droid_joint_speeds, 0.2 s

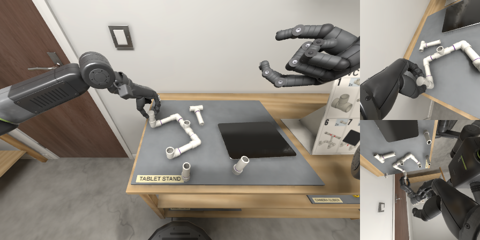R joints 83 48 -10 111 117 -96 -144, 421 -182 341, 60 80 2, -43 35 -83, 40, tips 15 20 124, 24 74 125, 7 75 125, -10 40 66, -21 40 59. L joints 105 47 -81 105 90 -65 13, 525 116 92, -1 -2 -100, -68 73 0, 19, tips 15 -29 124, 23 -63 125, 6 -64 126, -10 -43 56, -22 -42 51. Torso joints 177. Base. Head 0 35. Camera 168 0 410, 71 0 -71, 0 -100 0

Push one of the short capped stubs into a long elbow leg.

[0.00, 0.00, 0.00, 0.00, 0.00, 0.00, 0.00, 0.59, 0.000, 0.000, 0.000, 0.000, 0.000, 0.000, 0.000, 0.000, 0.000, 0.000, 0.000, 0.000, 0.000, 0.000, 0.000, -0.05, 0.01, -0.02, 0.03, -0.06, 0.05, 0.02, 0.96, 0.000, 0.000, 0.000, 0.000, 0.000, 0.000, 0.000, 0.000, 0.000, 0.000, 0.000, 0.000, 0.000, 0.000, 0.000, 0.000, 0.000, 0.000, 0.00, 0.00, 0.00]
